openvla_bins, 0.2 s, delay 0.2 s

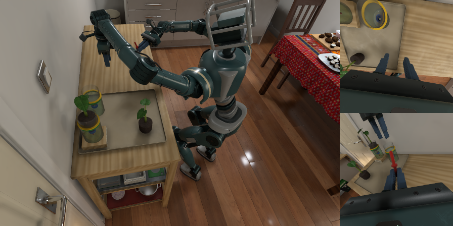R -174 -363 1131, -67 71 -23, -71 -51 49, 7. L -301 -253 974, -8 64 77, -9 -77 63, 40. Base. Camera 870, 8 -64 -77

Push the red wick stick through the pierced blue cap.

115 145 118 115 97 122 1 150 101 143 128 128 128 64 128 128 128
